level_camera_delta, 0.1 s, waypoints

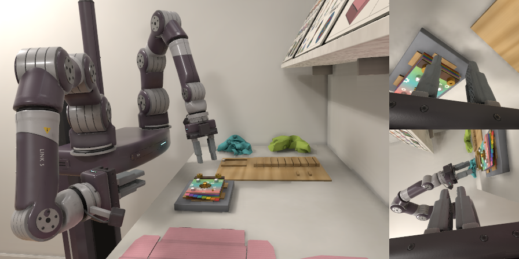R -142 209 658, 59 -2 81, 1 100 1, 12. L 24 262 1000, 14 98 -14, 94 -9 32, 39. Base. Camera 356, -1 16 99, 100 6 0

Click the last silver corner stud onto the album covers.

R500500500499500500500 L517507559490441518500 B500500500
